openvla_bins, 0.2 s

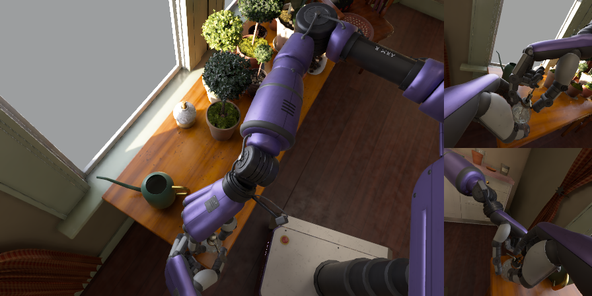R -33 291 922, 2 58 81, -91 35 -22, 25, tips 26 46 218, 37 119 220, 3 76 130, -17 71 116, -37 68 104. L -39 321 978, 47 -33 82, 79 57 -22, 63, tips 26 -36 218, 42 -125 220, 11 -126 219, -17 -71 104, -37 -71 94. Camera 1062, 5 -42 -90

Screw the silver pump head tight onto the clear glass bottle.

128 128 128 128 128 128 38 128 128 128 128 128 128 128 128 128 128 128 128 128 128 128 128 128 128 128 128 128 74 128 128 128 128 128 128 128 128 128 128 128 126 127 127 126
